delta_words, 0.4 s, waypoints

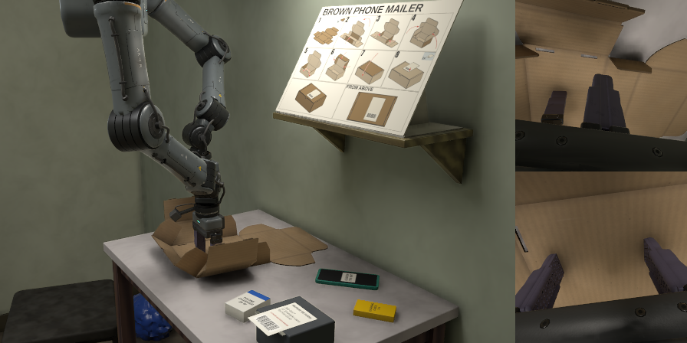R -137 601 1360, 0 100 0, -49 0 87, 94. L -153 494 1511, 11 99 5, 89 -12 43, 0. Base. Camera 616, 0 25 97, 100 0 0

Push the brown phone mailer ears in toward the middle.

R down 11 near 1 ccw 1 close 1 L right 81 down 14 away 40 tipaway 1 tipright 1 B500500500
